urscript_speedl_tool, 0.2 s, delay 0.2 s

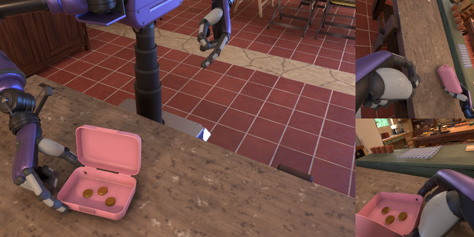R -317 741 582, 73 66 -18, -22 -3 -98, 87, tips 27 4 218, 26 154 219, 11 79 110, -18 75 98, -39 73 89. L 46 484 1072, -85 29 -44, -52 -60 61, 0, tips 57 -136 166, 50 -192 213, 9 -70 112, -17 -66 103, -38 -66 96. Camera 766, 0 62 78, 100 -1 0

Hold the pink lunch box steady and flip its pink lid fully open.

speedl(in_tool([-0.019, 0.040, -0.020, -0.20, 0.00, 0.15]), a=5) # right
rq_move(147) # right
set_thumb([0.000, 0.000, 0.000]) # right
set_index([0.000, 0.000, 0.000]) # right
set_middle([0.000, 0.000, 0.000]) # right
set_ring([0.000, 0.000, 0.000]) # right
set_little([0.000, 0.000, 0.000]) # right
speedl(in_tool([0.000, 0.000, 0.000, 0.00, 0.00, 0.00]), a=5) # left
rq_move(255) # left
set_thumb([0.000, 0.000, 0.000]) # left
set_index([0.000, 0.000, 0.000]) # left
set_middle([0.000, 0.000, 0.000]) # left
set_ring([0.000, 0.000, 0.000]) # left
set_little([0.000, 0.000, 0.000]) # left
